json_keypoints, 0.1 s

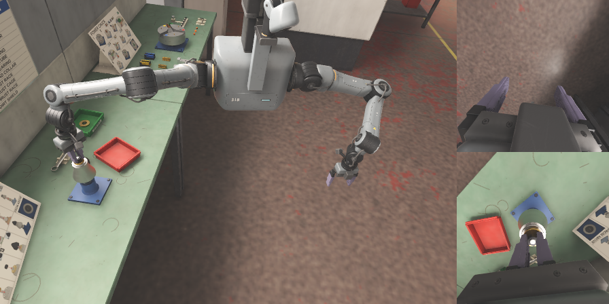R 294 -711 1118, 0 0 -100, 78 -62 0, 18. L 297 444 917, 0 0 -100, 0 -100 0, 94. Base. Camera 1147 -259 2043, -68 12 -72, 9 99 8
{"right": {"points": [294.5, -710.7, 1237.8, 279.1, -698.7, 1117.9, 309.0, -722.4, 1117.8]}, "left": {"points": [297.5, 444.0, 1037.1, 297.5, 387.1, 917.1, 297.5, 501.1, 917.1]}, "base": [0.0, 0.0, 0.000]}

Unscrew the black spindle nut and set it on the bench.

{"right": {"points": [294.5, -710.4, 1238.6, 284.1, -708.7, 1118.6, 304.0, -712.2, 1118.5]}, "left": {"points": [297.6, 443.9, 1037.2, 297.6, 386.9, 917.2, 297.6, 500.9, 917.2]}}
